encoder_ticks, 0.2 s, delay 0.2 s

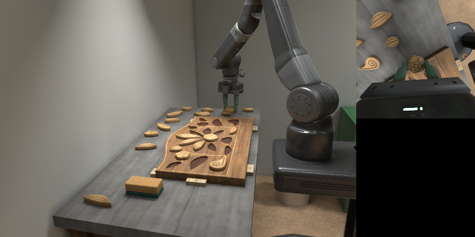R joints 40 35 97 0 48 79, 355 -331 870, 0 0 -100, -88 47 0, 45. Torso joints 412. Base. Camera 213 954 1259, 29 -90 -32, -96 -28 -7
2499,2446,3157,2045,2591,2945,45,412,0,0,2048

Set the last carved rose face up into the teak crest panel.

2348,2444,3154,2051,2593,3408,36,412,0,0,2048
